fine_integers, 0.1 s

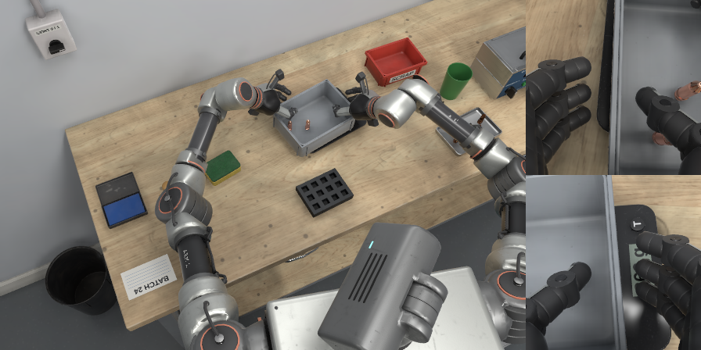R 747 -168 72, 68 28 -68, 38 -92 0, 35, tips 0 -28 145, 23 27 147, 0 26 146, -23 26 147. L 775 -2 71, 28 -67 -68, -92 -39 0, 36, tips 0 28 145, 23 -26 146, 0 -26 147, -23 -26 147. Base. Camera -59 213 1180, 48 -8 -87, -17 -99 0
74726,-16770,7201,-26967,-5380,-11745,3537,0,-2756,14489,2303,2655,14664,0,2551,14640,-2303,2585,14675,77517,-210,7072,21146,-14031,9136,3600,0,2771,14526,2303,-2606,14645,0,-2599,14688,-2303,-2588,14673,0,0,0

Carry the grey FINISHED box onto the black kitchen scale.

74401,-16926,8401,-26964,-5380,-11746,3770,0,-2956,14489,2303,2703,14673,0,2751,14639,-2303,2785,14675,77360,114,8272,21147,-14031,9135,3827,0,2971,14526,2303,-2806,14645,0,-2799,14688,-2303,-2788,14673,-1,8,-1
